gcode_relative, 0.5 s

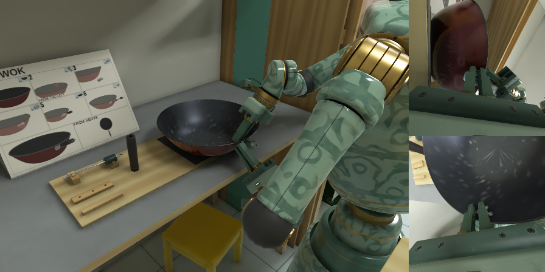R 370 157 98, 35 39 -85, 0 -91 -42, 9. L 351 171 76, 81 -19 56, -53 17 83, 8. Base. Camera 24 830 537, 49 -71 -50, -82 -57 1

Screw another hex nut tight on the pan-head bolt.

T1 G91 G1 X0.0 Y0.0 Z0.0 A0.0 B0.0 C0.0 S6.5
T2 G91 G1 X0.8 Y-0.8 Z-1.2 A-6.2 B0.9 C-4.2 S23.0
